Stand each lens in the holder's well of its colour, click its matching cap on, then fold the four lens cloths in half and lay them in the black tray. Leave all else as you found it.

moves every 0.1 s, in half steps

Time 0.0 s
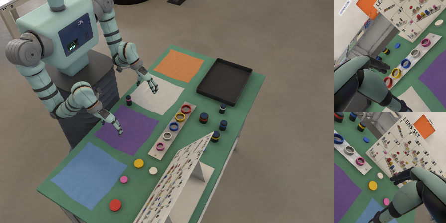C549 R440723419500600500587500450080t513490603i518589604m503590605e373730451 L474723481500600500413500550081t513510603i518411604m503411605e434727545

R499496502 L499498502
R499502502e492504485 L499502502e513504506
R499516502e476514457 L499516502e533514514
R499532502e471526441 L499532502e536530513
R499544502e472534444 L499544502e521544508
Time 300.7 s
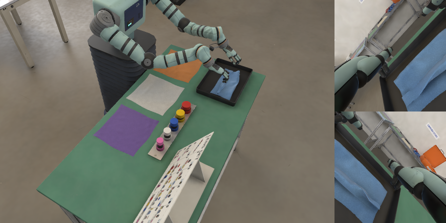C549 R573750525512599493587486452000t554580567i519567588m504570593e473722533 L595751562512599493413514548000t554419567i520432588m504429593e526729634

R498502499 L497502501
R498508499 L498508499499500497500
R501516498499500497500 L500518500
R504524497497500496500 L502526501497500496500
R504530495497500496500 L502532501496500494500
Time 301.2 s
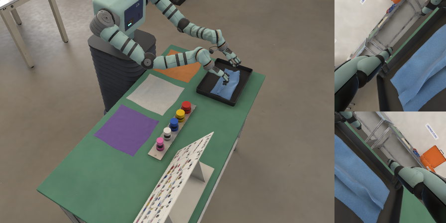C549 R574756524514599492587484452000t554580567i519567588m504570593e473722533 L596756562514599492414516547000t554419567i520432588m504429593e525730635

R503534495498500495500 L502536501
R502534496496500494500 L502536501498500495500
R503534495496500494500 L502534501496500494500
R503534495498500495500 L502532501
R502530496 L500528500497500496500
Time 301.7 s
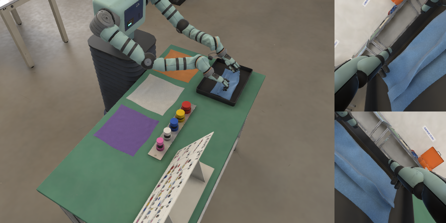C549 R576766522518598490586479453000t554580567i519567588m504570593e473723534 L597767562519598490414521547000t554419567i520432588m504429593e524732636

R501524498499500497500 L498520499
R498516499 L497514501
R496510500 L496512503
R496508503 L497510501
R496508503 L497506501
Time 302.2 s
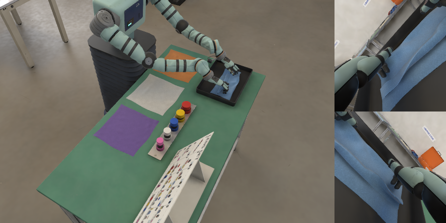C549 R576771522519598490585478453000t554580567i519567588m504570593e473723536 L597771562519598489414522547000t554419567i520432588m504429593e523733636

R495508502 L496504503
R495504502 L494504504
R494500504 L492500503
R491498505 L491498505
R489498504m500500501 L490498506501500503500
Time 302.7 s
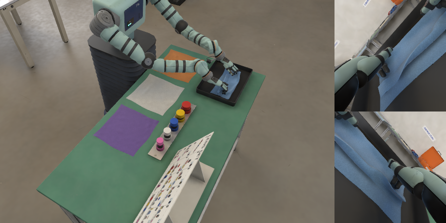C549 R575772523519598490585478453000t554580567i519567588m504571593e473724536 L596772563519598490414522547000t554419567i520432588m504428593e522734637

R489498504 L490498506
R488498505501500503500 L488498505501500503500
R487498505m501499500 L488498505503500504500m500502500
R487498505501500503500 L488498505
R488498505501500503500m501498500 L488498507
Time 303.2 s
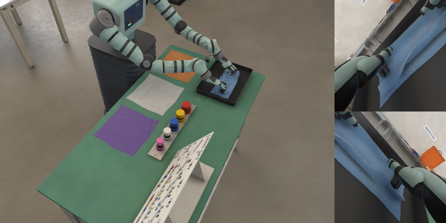C549 R573772524518598490586480453000t554580567i519567588m504572593e470727535 L593772564517598491414520547000t554419567i520432588m504429593e521736638

R488498505503500504500 L488496507501500503500
R488498507m500498501 L490496506m500502501
R487498505501500503500 L491498505501500503500
R487498505501500503500m499498501 L493498505
R489498504 L494498504
